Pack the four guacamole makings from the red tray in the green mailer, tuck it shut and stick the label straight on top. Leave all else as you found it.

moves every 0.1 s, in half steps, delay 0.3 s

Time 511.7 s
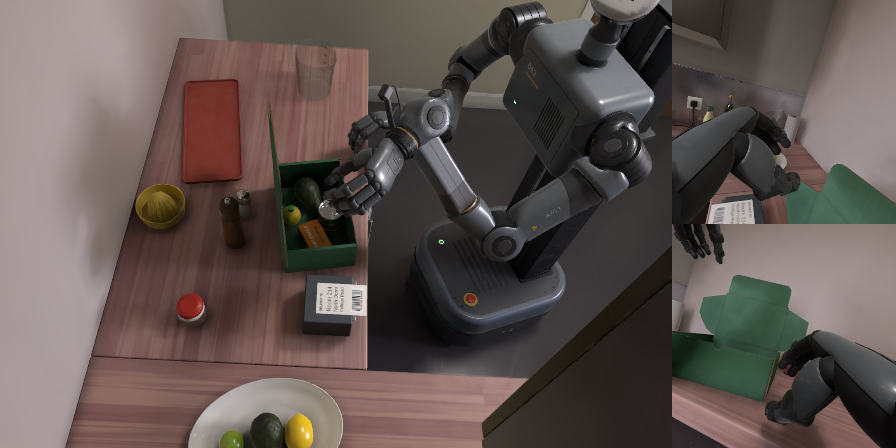C557 R533763476445563446424435502044t517516624i526577625m506577625r485576621e615782578 L511705403416552484501530595034t517477623i526427624m506426624r485426621e604758413

R446470515480502486500i500499500m500499500 L475482524483526481500m500499500
R444468516479500484500 L473482526481526481500t500501500
R445468518481500483500i500501500 L473484526481528481500
R447470517481502483500 L475484526483528481500e486464490
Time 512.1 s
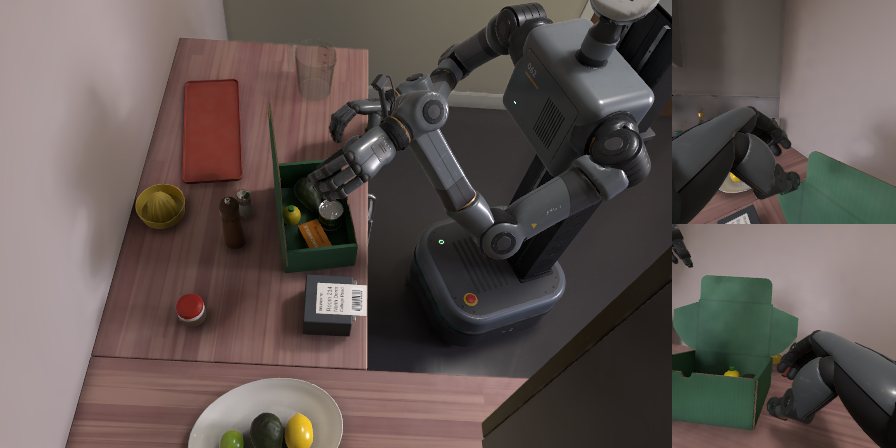C557 R521757479452561437416446511036t517520624i526572625m506573624r485573621e607780577 L505702409423563493526541587035t517479624i526427625m506427625r485426621e601753411

R446470515479502484500 L475484526483528481500
R443470514480502486500 L475484526483526481500
R444470516480500486500 L473484526483526481500
R447470517481500483500 L473484526481528481500
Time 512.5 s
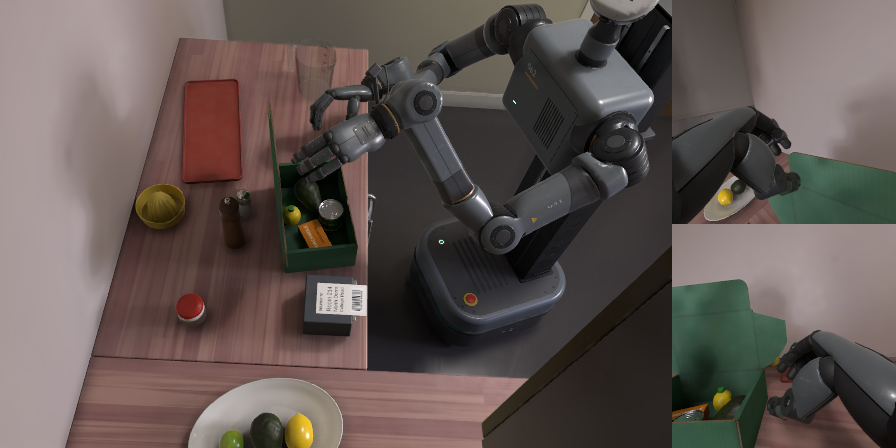C557 R509750482460557428410460518036t517520624i526573625m506573625r485573621e599777576 L499699415432573498549547573036t517479624i526427625m506427625r485426621e598745409

R447470517481502483500e463476496 L474484528481528481500
R446470515479502484500 L474484528483526481500
R446472515479502484500 L473484526483526481500
R444472516482500485500 L473484526481528481500
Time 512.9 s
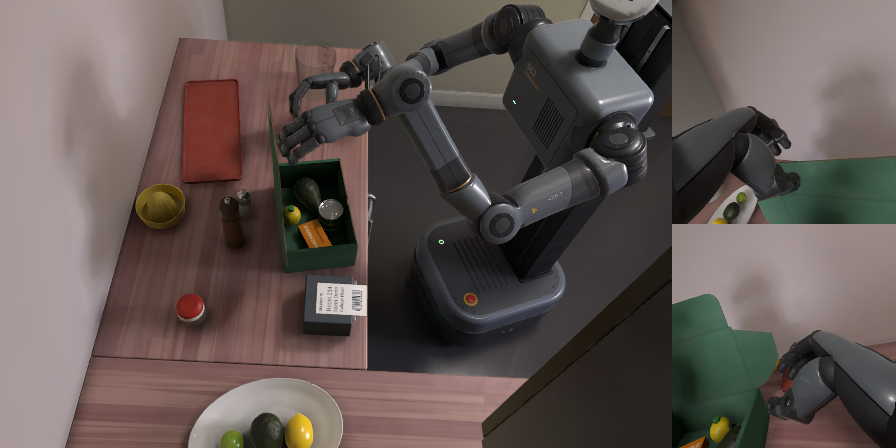C557 R497743485467550420406474523036t517520624i526573625m506573625r485573621e591774574 L494696420444583500569547554036t517479624i526427625m506427625r485426621e594736410

R446470515482500485500 L474484528481528481500
R448472510482502485500 L476488528483526483500
R453478498485502488500 L478502523486522486500
R463486486491500493500 L483514517490516489500
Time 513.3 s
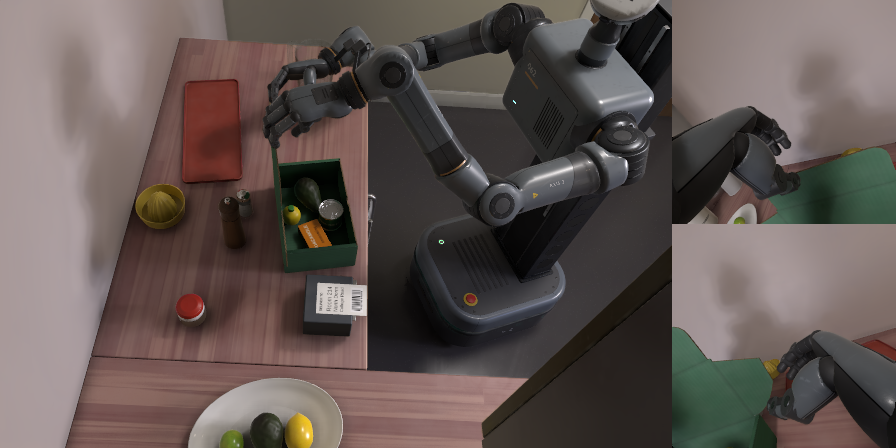C557 R485736487473541413404490525036t517520624i526573625m506573625r485573621e583769573 L488693426457590498585541532036t517479624i526427625m506427625r485426621e591724413

R480494486494500496500 L490512508494508494500
R494498494
hold
hold
